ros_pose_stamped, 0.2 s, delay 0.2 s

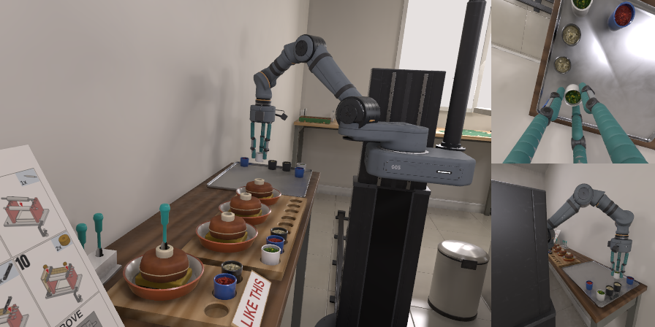R -126 -502 67, 0 0 -100, 46 89 0, 36. Base. Camera 1304 -192 359, -94 -24 -22, -26 96 5
pose: {position: {x: -0.1256, y: -0.5023, z: 0.0673}, orientation: {x: 0.238, y: 0.971, z: -0.001, w: 0.000}}
gripper: {position: 0.0362}
base: {forward: 0.0000, left: 0.0000, turn_left: 0.000}

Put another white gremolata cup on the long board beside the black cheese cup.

pose: {position: {x: -0.0290, y: -0.4712, z: 0.0816}, orientation: {x: 0.238, y: 0.971, z: 0.002, w: -0.001}}
gripper: {position: 0.0349}
base: {forward: 0.0001, left: 0.0000, turn_left: 0.000}
